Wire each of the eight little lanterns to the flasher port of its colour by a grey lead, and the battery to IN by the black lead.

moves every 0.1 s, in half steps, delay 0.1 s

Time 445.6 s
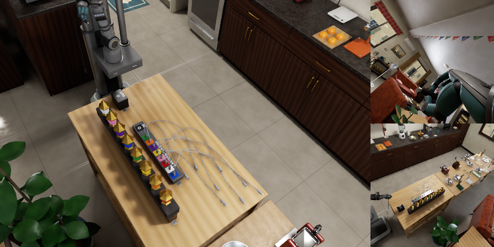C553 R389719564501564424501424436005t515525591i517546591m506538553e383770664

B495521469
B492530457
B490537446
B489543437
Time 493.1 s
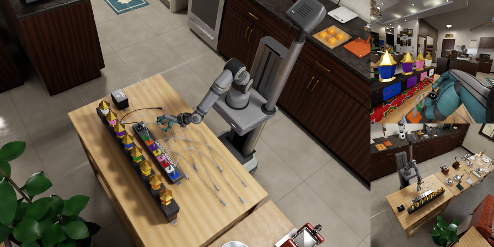C553 R490824482440569460428474564014t514521590i514558591m505537563e577742517

R619510445501462489500
R617510444499462488500
R617510444499462488500
R618510442499460488500
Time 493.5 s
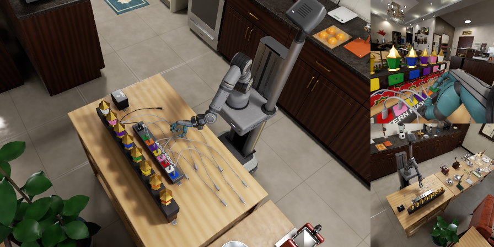C553 R510826472455573448414479546014t514521590i514558591m505537563e585737522

R618508442499460488500
R618508442501460489500
R618510442501462489500
R618510442501462489500
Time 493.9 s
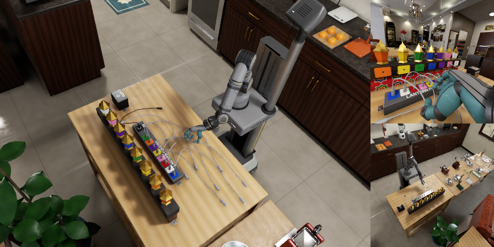C553 R531828462472575440404485525014t514521590i514558591m505537563e590734525

R618510442499460488500
R618510442499460488500
R617510444499460488500
R616508442499460488500
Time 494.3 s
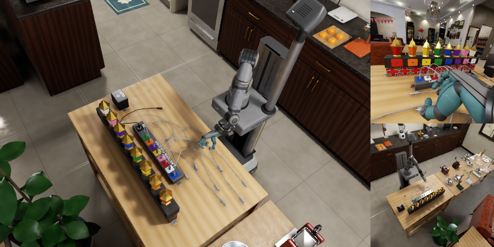C553 R550829454489576436401490506014t514521590i514558591m505537563e594734526

R616508442499460488500
R617508440499460488500
R619510441501462489500
R616514442501462489500
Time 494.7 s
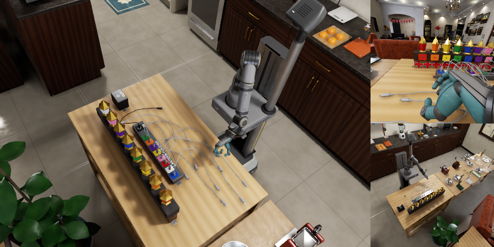C553 R573831442511576436402497480014t514521590i514558591m505537563e596734525

R611522443501462489500
R603536446499462488500
R584556452499466488500
R563574460498470490500
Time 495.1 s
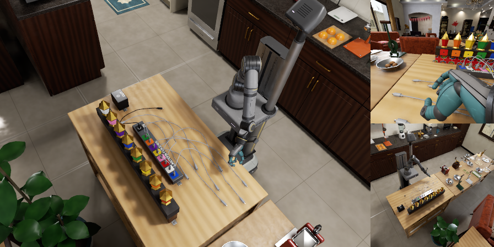C553 R592836433529575440409503459014t514521590i514558591m505537563e597736519

R539586470499476493500
R521588479499480493500
R511576487500486496500
R504558491499490497500
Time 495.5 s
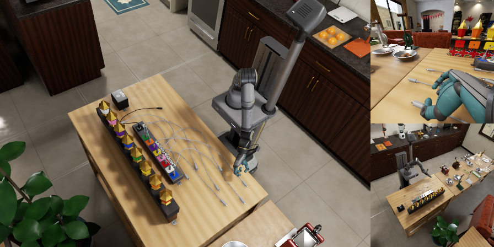C553 R600848428539574445415506448014t514521590i514558591m505537563e592745506

R502534496
hold
hold
hold
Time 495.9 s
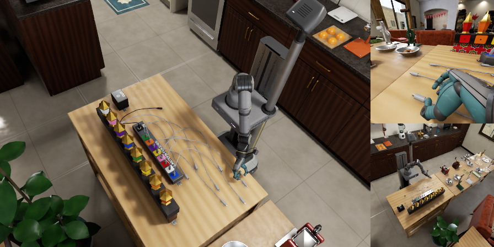C553 R601856427542573446417507444014t514521590i514558591m505537563e589751501

hold
hold
R497498501
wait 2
R504506493
R508516484501502498500
R514530476t500503499i500497499m500500499
R518538473t500500501i500499500m500500499
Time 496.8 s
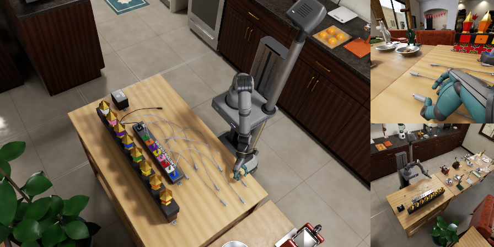C553 R601856426542573446417507444014t514521590i514558591m505537563e589752499

R514536480500502500500t500503499i500497499
R508530488t500499501i500501501m500500501
R502518496m500500501
hold
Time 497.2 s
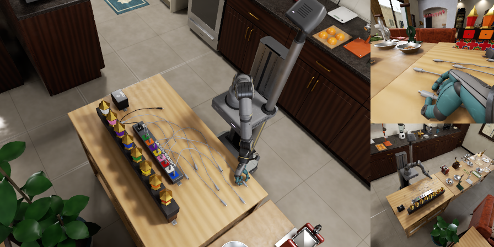C553 R604863422542573446417508445011t514523590i514556591m505537562e590758495

hold
hold
Rt500503500i500498500
Rt500505499i500495500
hold
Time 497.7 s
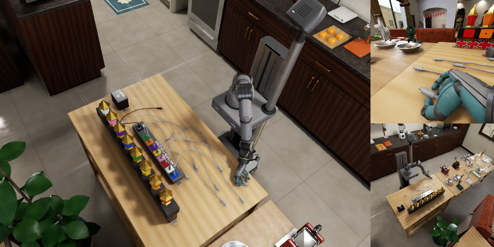C553 R604864422542573446416507446012t514522591i515557591m505537562e590759494

Rt500503500i500495501
Rt500501500i500496500
Rt500497500i501495500
Ri501495500
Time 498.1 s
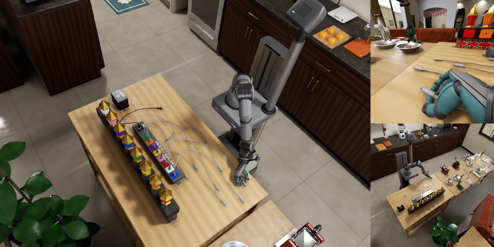C553 R604864422542573446416507445006t514526591i515551592m505537563e590759494

Rt500500499i500499500
Rt500505498i500498498m500500498
Rt501509497i501496496m500500497
Rt501508497i501494496
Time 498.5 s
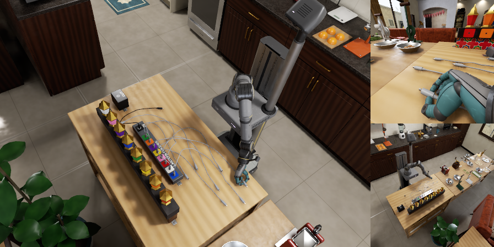C553 R604864422542573446417507445006t514524590i516548592m505537563e590759494

Rt501505499i501495498m500500497
hold
Rm500500497
Rt500503499i500497499
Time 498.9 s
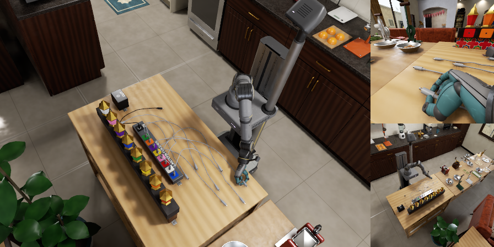C553 R604864422542573446417507445004t515526590i516548591m506537559e590759494

Rm500500497
R497498501
R497488501m500500498
R495472502m500500498
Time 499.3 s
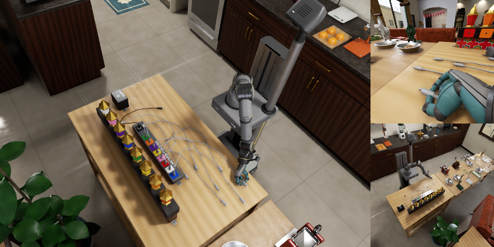C553 R604864422542573446417507445004t515526590i515548591m506537556e590759494

R487448507500504500500t500504499i501495498
R476428513499508502500
R463408520500514504500
R453392523500518504500
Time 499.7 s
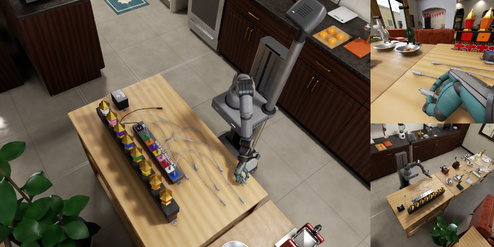C553 R603859422541573446416507446004t514526590i515547591m506537554e591754498

R446384527502520505500
R440382531502522505500t501506498
R431390535501524507500t501507498i501494497m500501499
R422400540501526507500t501508497i501493496
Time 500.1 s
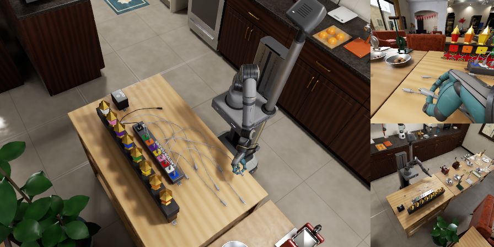C553 R594839426532575442410505456003t514526590i516547592m506537554e595740512

R411418545501528507500i501492496
R399436550502532510500t502509496i502491495
R388458554502534510500
R383474556502534510500
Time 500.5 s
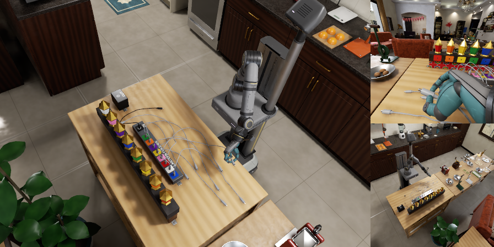C553 R582825432521576438405501469003t514527590i515547592m506538553e598733526

R382486558502534510500t501507497i501492495
R380492557502534510500t501504498i500495497
R379498558502536510500t501504499i500496498
R380500557502536510500
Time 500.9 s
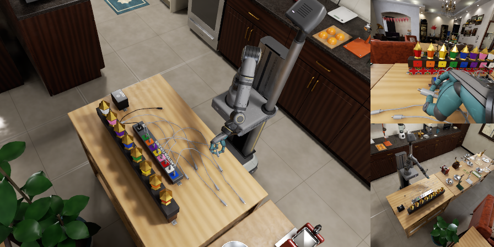C553 R559820443502577436401495491003t514527590i516547592m506538553e597732531

R380500557504536511500
R380498557504534511500i500496497
R382498558501534512500
R382498558501534512500
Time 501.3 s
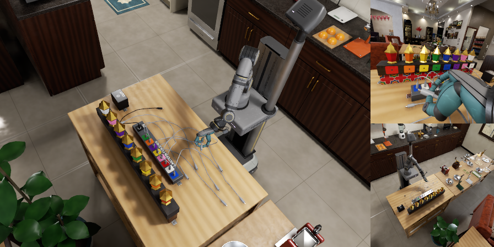C553 R541820451487578438401490509004t514527590i516547592m506538553e594732530

R380498557501536512500
R380498557502536510500
R380498557502536510500
R380498557502534510500
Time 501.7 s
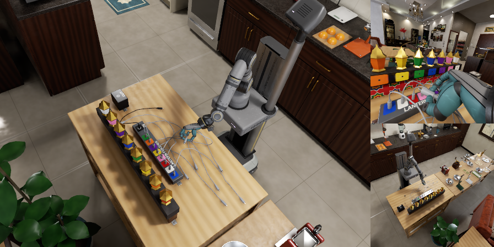C553 R518820462468577444406483531004t514527591i515547592m506538553e590734527

R380498557502534510500e467524463
R381498555502534510500
R381500555501534512500t501505498i501495498
R381500555501534512500t501506497i501494497
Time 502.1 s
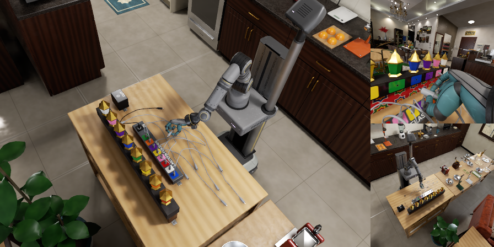C553 R498820472454575453415478548004t514526591i515547592m506538553e584738521

R380500557501534512500t501507497i501493496
R381498555502536510500t501508497i502492496
R381500555502536510500t501509496i502491495
R383504551502534510500
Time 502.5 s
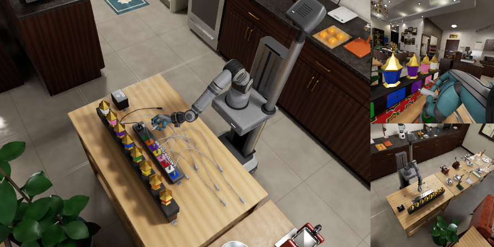C553 R477820481441572464428473564003t514527590i515547592m506538553e575745515

R393520540500528509500
R406538527501522507500
R428558509500514504500
R448568497501508503500
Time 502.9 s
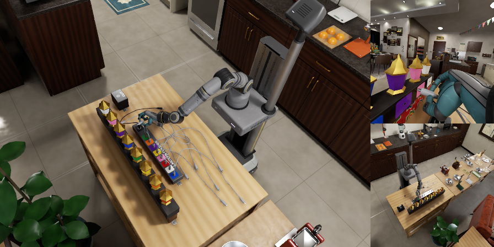C553 R458822489432569476442469575003t514527590i517547592m506538553e564756511

R465570489
R475566488
R479556488t502506497i500494496
R486546488t501504499i499496498
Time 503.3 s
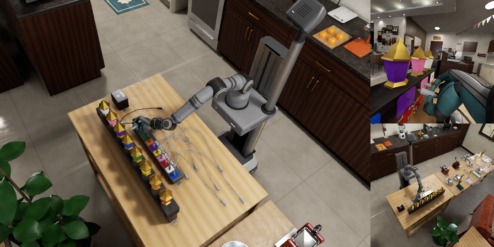C553 R450834488430569479445468577003t514527590i517547592m506538553e557768508

R490530493
R493518496
hold
hold
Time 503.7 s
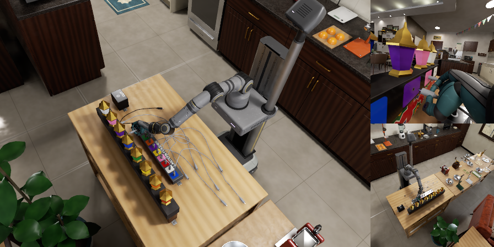C553 R448840486430568479445468577004t514527590i515547592m506538553e555774507

R500500500
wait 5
R502500501
hold
hold
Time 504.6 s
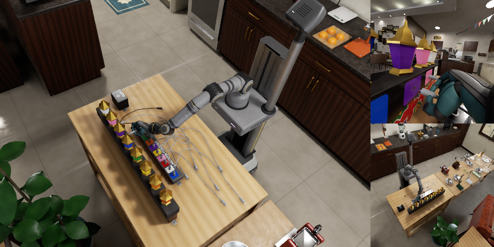C553 R448841486430568479445468577004t514527590i515547592m506538553e554775507

hold
R496498498499500502500
R493498496496498504500
R489498495496496504500
R487500494496496504500
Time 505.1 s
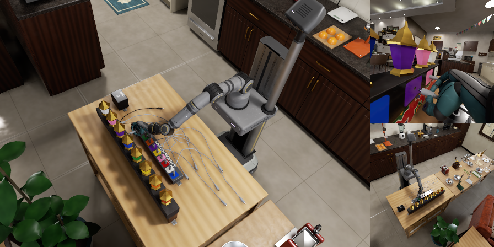C553 R448841486429567478445468577004t514527590i515547592m506538553e554775507

R489500495
R489498495
R494494495
R496492496
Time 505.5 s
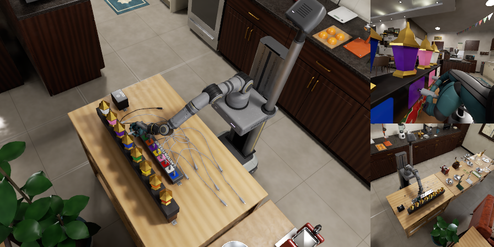C553 R446841484429566476445468577004t514527590i515547592m506538553e554777507

hold
Ri501495497
Rt501506498i501494497
Rt501507497i501493496
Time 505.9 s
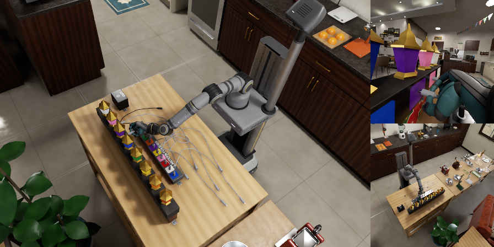C553 R446840484429566476445468577004t514527590i515547592m506538553e554777507

hold
Rt502511495i502489493
R499500497499506502500t503519489i504482486m500499501
R502500496498510504500t505526482i506476478
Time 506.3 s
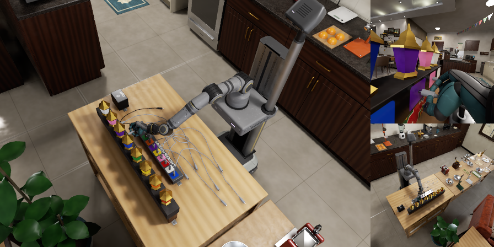C553 R445840484429566476445468577003t514527590i516547592m506538553e554777507

R502502496498510504500
R499500497499508502500t506527481
R496500498499508502500t505526482i506476479m500501499
R493500496498512504500
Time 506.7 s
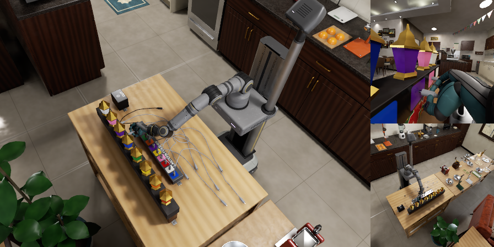C553 R446840484426564479450468580002t514528590i515548592m506537554e553779506

R489500495498512504500t506526481i507475477
R488500492496512503500
R487500494t506526481
R486500493
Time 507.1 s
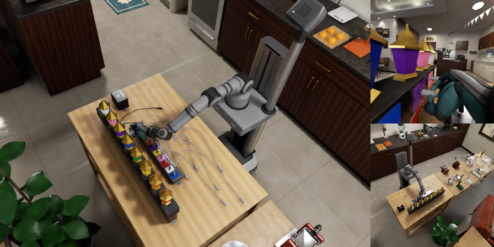C553 R445840483424563484456468584002t513529590i515548593m506538553e552783506

R484500492500502500500
R484500492t507527481i507474476
R486498493
hold
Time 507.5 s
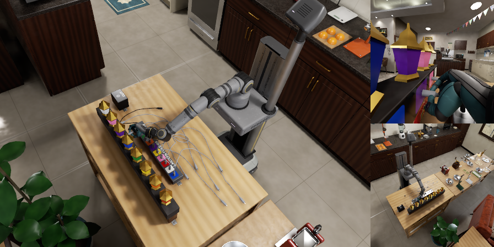C553 R444840482424563485457468585002t511529590i515548593m506538553e551786506

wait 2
R496498500t507524484i506476480
R499498502t505518490i504482487
Rt502506497i502493496
Rt500499500i500501500
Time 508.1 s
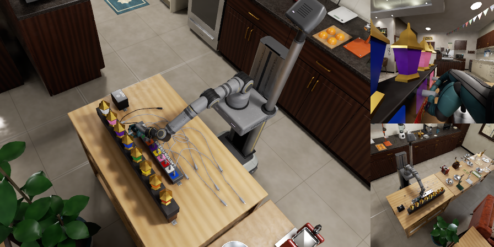C553 R444840482424563484457468585002t511529590i515548593m506538553e551786506

Rt500499500
Rt500498500i499502500
R499500502t500498500i499502500
Rt500494500i499507499m500500501
Rt501491501i499510499m500499504
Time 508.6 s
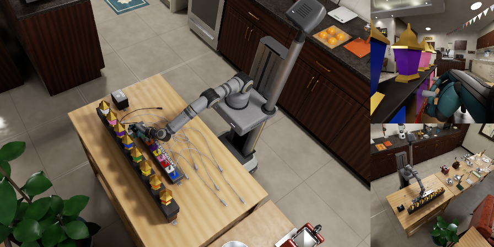C553 R444840482424563484457468584005t511526590i515550593m506538553e551786506

Rt502495500i499507499m500500505
Rm500500505
R502498501t502501500m500500503
R510488503i500499500m500500503
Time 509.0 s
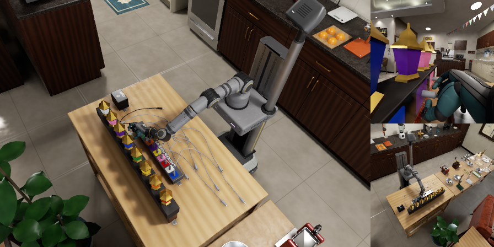C553 R444840483424563485457468584016t513520590i514559592m506538557e551785506

R522476504m499500503
R544454515m500499504
R562440528m500499503
R579428539e564378503
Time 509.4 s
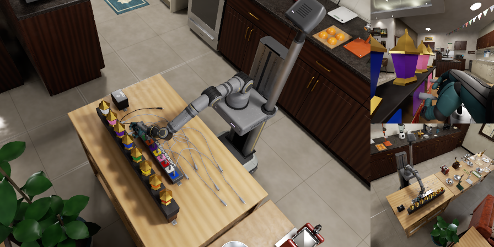C553 R447837483424563484457468584015t514520590i514558592m505537561e554779506

R588428544500496500500
R602440524499488497500
R611458497501480494500
R614480465500472491500
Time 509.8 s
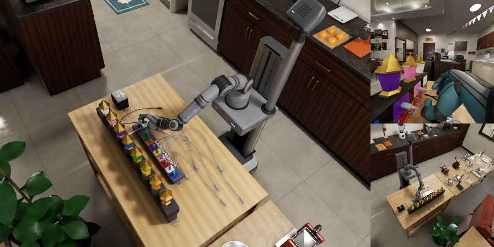C553 R461825489424563482454468583014t514521590i514558592m505537563e565759507

R610498445501466489500
R607508433501464489500
R606510430501462489500
R606510430501462489500
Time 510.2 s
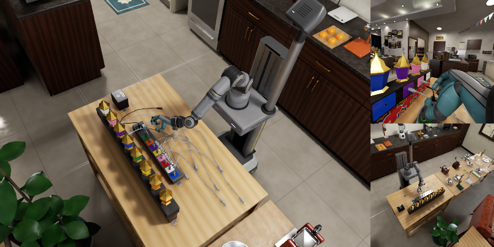C553 R480823481432566469439471573014t514521590i514558592m505537563e576747511

R606510430499462488500
R606508430499462488500
R604508429499462488500
R604508429501462489500
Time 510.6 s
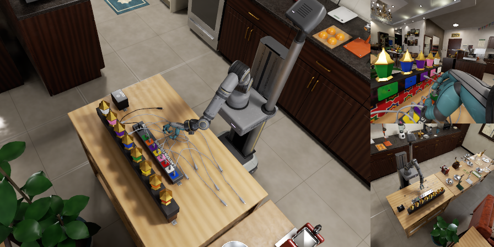C553 R499825469444570456422475558014t514521590i514558592m505537563e583742514

R604510429501462489500
R604510429501462489500
R604510429499462488500
R603510428499462488500
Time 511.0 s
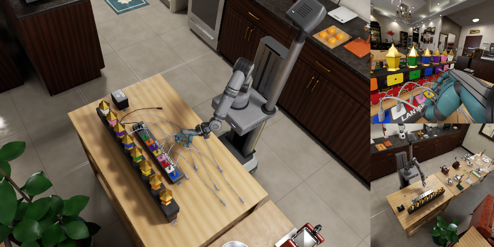C553 R515826458458573446412479542014t514521590i514558592m505537563e588739516

R603508428499462488500
R603508428501462489500
R605508427501462489500
R604510426501462489500
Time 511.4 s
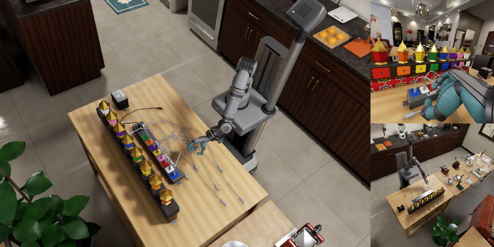C553 R533828445475575439403486521014t514521590i514558592m505537563e591738517

R604510426499462488500
R603510428499462488500
R603508428499462488500
R604508426498462490500
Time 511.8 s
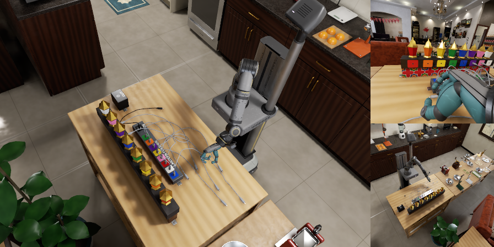C553 R554830431496576435400492497014t514521590i514558592m505537563e593739515

R604510426498462490500
R604510426499462488500
R601512427501462489500
R596522429501462489500
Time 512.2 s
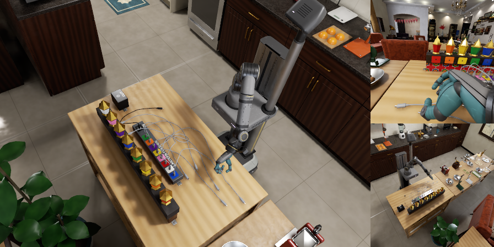C553 R573832419515576436403498475014t514521590i514558592m505537563e595742511

R588538436500464491500
R569560447498468490500
R551574456497472492500
R531584469499478493500
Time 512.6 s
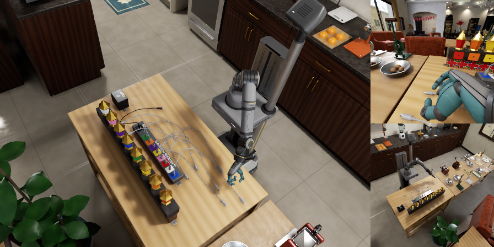C553 R589838407532575442411503455014t514521590i514558592m505537563e594747503

R518584478498482495500
R509572487500488496500
R504554493499492497500
R502532496499494497500
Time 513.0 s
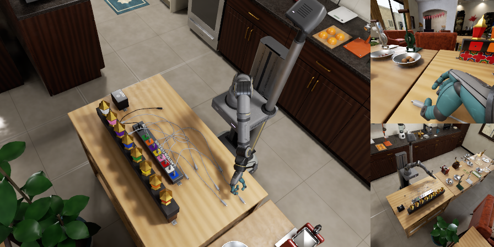C553 R594850403540574446416506446014t514521590i514558592m505537563e588758495

hold
hold
R497498501
hold
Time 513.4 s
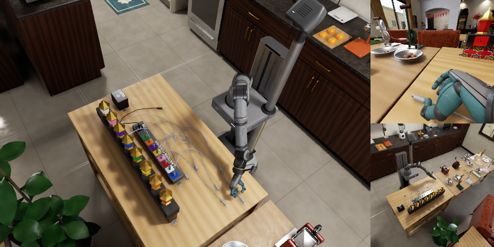C553 R594856402543573447418507443014t514521590i514558592m505537563e586762494

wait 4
R497498501
hold
hold
R504506496
R511516487i500499500
R520530478500502500500t500501500
R521538477
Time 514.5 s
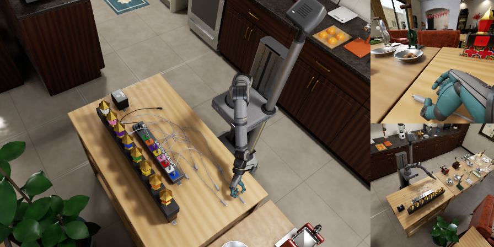C553 R594856402543573447418507443014t514521590i514558592m505537563e586763493

R515536483
R507528490
R502518496
R500508500
